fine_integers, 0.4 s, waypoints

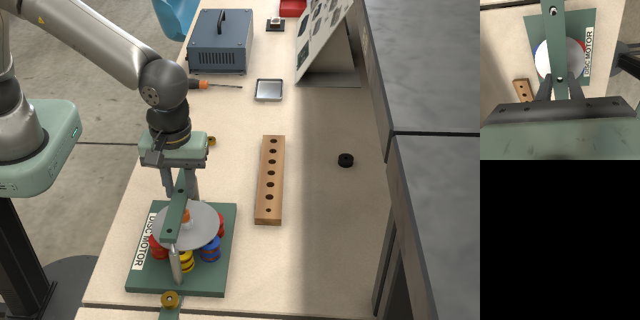R 527 -274 159, 0 0 -100, -100 0 0, 28. Camera 726 -932 782, -10 76 -64, 99 10 -4
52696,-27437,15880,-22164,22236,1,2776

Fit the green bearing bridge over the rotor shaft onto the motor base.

52686,-27431,14879,-22168,22235,7,46
